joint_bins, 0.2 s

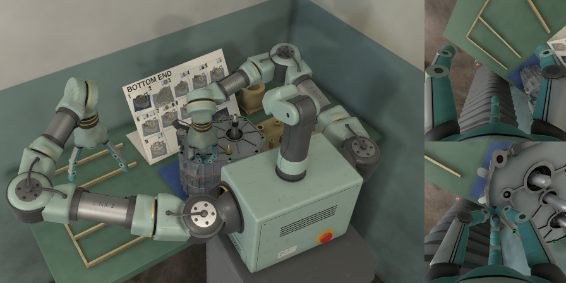R joints 101 4 -96 107 -115 102 -29, 390 53 198, 4 -4 -100, 16 -99 5, 1, tips 0 -9 146, 8 3 146, -7 4 146. L joints 117 67 -97 111 -120 128 -11, 409 369 312, 0 0 -100, 98 -19 0, 142, tips 0 82 146, 71 -41 147, -71 -41 147. Torso joints 352. Base. Camera -555 472 1295, 64 -30 -70, -42 -91 0

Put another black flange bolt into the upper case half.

128 128 128 128 128 128 128 0 128 128 128 128 128 128 128 128 128 128 128 128 128 128 128 128 255 128 128 128 128 128 128 128 128 128 128 128 128 128
